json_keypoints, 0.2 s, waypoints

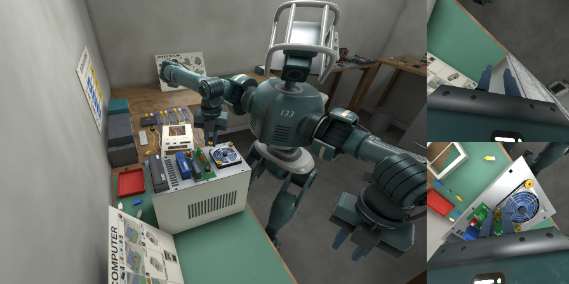R 340 -95 294, 0 0 -100, -62 78 0, 16. L 400 390 326, 0 0 -100, -14 99 0, 27. Base. Camera 754 350 759, -55 -57 -60, -73 68 2
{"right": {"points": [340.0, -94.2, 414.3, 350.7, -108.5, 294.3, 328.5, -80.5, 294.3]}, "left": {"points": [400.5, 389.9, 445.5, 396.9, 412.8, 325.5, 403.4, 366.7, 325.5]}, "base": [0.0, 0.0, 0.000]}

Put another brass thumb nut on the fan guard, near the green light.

{"right": {"points": [339.9, -94.2, 411.5, 348.2, -105.0, 291.5, 331.1, -82.9, 291.5]}, "left": {"points": [399.8, 389.7, 445.7, 396.3, 412.7, 325.7, 403.2, 366.7, 325.7]}}
